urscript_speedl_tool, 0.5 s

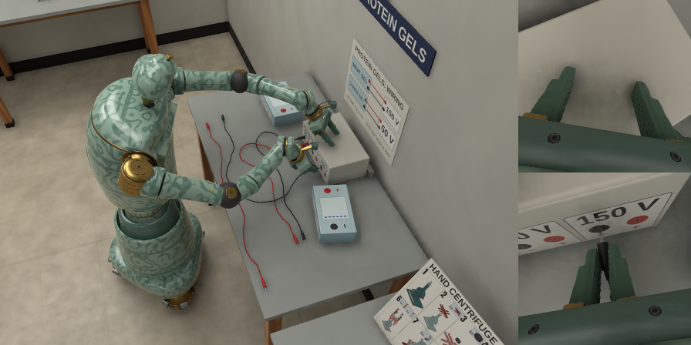R 201 1446 1247, 57 80 19, 31 0 -95, 10. L 283 1369 1340, 61 76 -23, -36 0 -93, 60. Base. Camera 1495, -1 76 65, 100 1 0

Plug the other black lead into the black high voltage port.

speedl(in_tool([0.023, 0.000, 0.017, 0.00, 0.00, 0.00]), a=5) # right
rq_move(254) # right
speedl(in_tool([0.000, 0.000, 0.000, 0.00, 0.00, 0.00]), a=5) # left
rq_move(115) # left
set_base([0.000, 0.000, 0.000])
